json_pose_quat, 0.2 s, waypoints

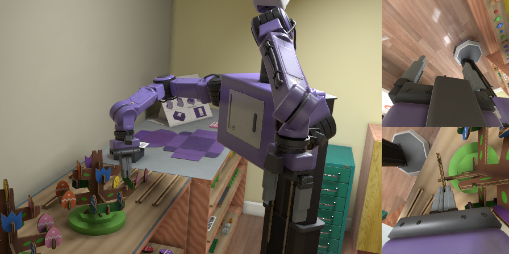R 424 -257 946, -1 17 -99, 100 3 -1, 5. L 333 484 1149, 0 0 -100, 0 -100 0, 94. Base. Camera 922 1194 1560, -44 -86 -27, -90 44 6
{"right": {"position": [0.424, -0.257, 0.946], "rotation": [0.063, -0.695, -0.714, -0.056], "gripper": 0.005}, "left": {"position": [0.333, 0.484, 1.149], "rotation": [0.000, 1.000, 0.000, 0.000], "gripper": 0.094}, "base": [0.000, 0.000, 0.000]}

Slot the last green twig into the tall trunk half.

{"right": {"position": [0.425, -0.258, 0.937], "rotation": [0.066, -0.695, -0.714, -0.059], "gripper": 0.000}}
